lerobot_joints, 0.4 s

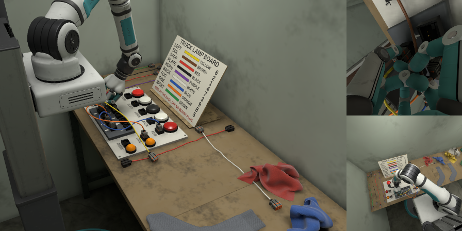R joints -41 62 102 38 47 91, 281 337 69, -57 10 -82, 5 -99 -16, 17, tips 0 -20 151, 25 -9 108, -7 -6 131, -11 17 144, 20 6 92. Torso joints 877. Base. Camera -125 -1027 894, 41 73 -54, 87 -49 1
{"j1.pos": -40.7, "j2.pos": 62.3, "j3.pos": 101.9, "j4.pos": 38.0, "j5.pos": 46.6, "j6.pos": 90.7, "grip.pos": 11, "thumb_x.pos": 0.0, "thumb_y.pos": -19.8, "thumb_z.pos": 151.2, "index_x.pos": 25.4, "index_y.pos": -8.6, "index_z.pos": 108.2, "middle_x.pos": -7.2, "middle_y.pos": -6.2, "middle_z.pos": 130.8, "ring_x.pos": -11.1, "ring_y.pos": 17.3, "ring_z.pos": 144.1, "little_x.pos": 19.8, "little_y.pos": 5.7, "little_z.pos": 91.6, "t1.pos": 876.6, "forward.pos": 0.0, "left.pos": 0.0, "turn_left.pos": 0.0}

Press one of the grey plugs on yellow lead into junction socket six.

{"j1.pos": -40.7, "j2.pos": 63.8, "j3.pos": 101.2, "j4.pos": 38.7, "j5.pos": 46.2, "j6.pos": 90.3, "grip.pos": 1, "thumb_x.pos": 0.0, "thumb_y.pos": 0.9, "thumb_z.pos": 140.6, "index_x.pos": 25.5, "index_y.pos": -8.1, "index_z.pos": 108.9, "middle_x.pos": 7.6, "middle_y.pos": -4.6, "middle_z.pos": 139.0, "ring_x.pos": -2.0, "ring_y.pos": -2.0, "ring_z.pos": 133.4, "little_x.pos": 19.3, "little_y.pos": 6.6, "little_z.pos": 93.8, "t1.pos": 875.4, "forward.pos": 0.0, "left.pos": -0.2, "turn_left.pos": 0.0}
